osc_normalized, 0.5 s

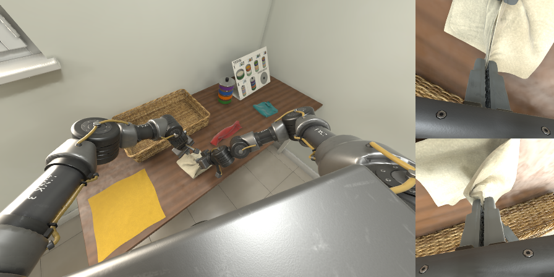R 481 -93 84, 46 45 -77, -47 86 21, 2. L 555 -48 81, 19 -15 -97, -47 85 -22, 2. Base. Camera 120 -24 786, 56 -19 -81, -32 -95 0

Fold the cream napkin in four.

[0.037, -0.078, -0.072, 0.038, 0.018, 0.016, 0.99, 0.026, -0.065, -0.064, -0.010, -0.024, 0.014, 0.94, 0.000, 0.000, 0.000]
